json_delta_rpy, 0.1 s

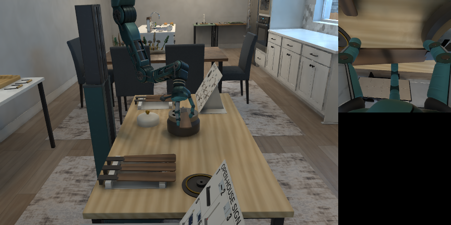R 397 -332 183, 25 -6 -97, 49 87 8, 105, tips 0 -88 150, 67 39 151, -14 8 155. Base. Camera 324 -1631 723, -1 93 -37, 100 0 -3

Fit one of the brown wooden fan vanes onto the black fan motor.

{"arm": {"position": {"x": -0.1, "y": -0.1, "z": -3.3}, "rotation": {"roll": -0.3, "pitch": -0.4, "yaw": -0.1}, "grip": 0.61}}
